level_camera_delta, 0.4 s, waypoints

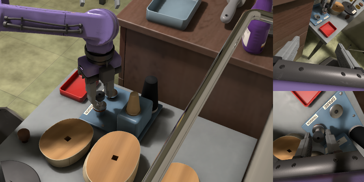R -51 756 787, 0 100 0, 85 0 53, 37. L -69 679 1100, 8 56 -82, -97 -14 -20, 94. Camera 838, 4 68 73, 100 -6 0

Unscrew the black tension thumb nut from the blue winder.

R500500500500612500500 L500500500
